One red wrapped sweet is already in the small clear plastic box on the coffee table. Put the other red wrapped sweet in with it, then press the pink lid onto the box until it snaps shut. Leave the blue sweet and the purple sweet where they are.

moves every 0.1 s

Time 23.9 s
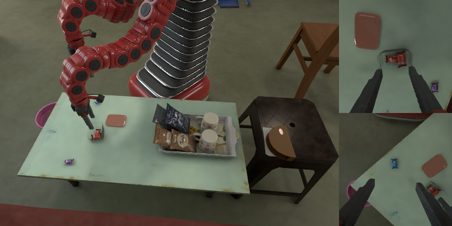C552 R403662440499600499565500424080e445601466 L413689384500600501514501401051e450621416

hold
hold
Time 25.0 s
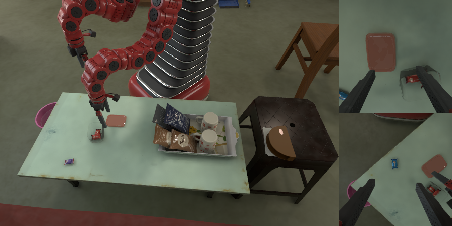C552 R403662440499600499565500424080e445600466 L426702399500600499498499400080e464635430

L520521526500507500500
L511511514500504500500
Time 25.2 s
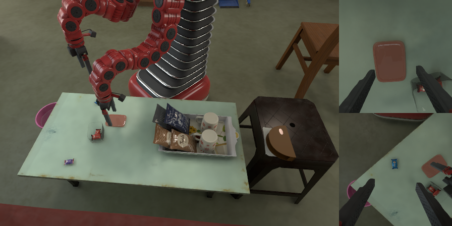C552 R403662440499600499565500424080e445600466 L430707404500600499493499400080e469638434

hold
hold
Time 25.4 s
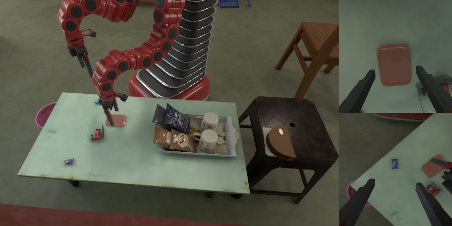C552 R403662440499600499565499424080e445600466 L431708406500600499492499400080e471639436

L500499501
hold
L500501501
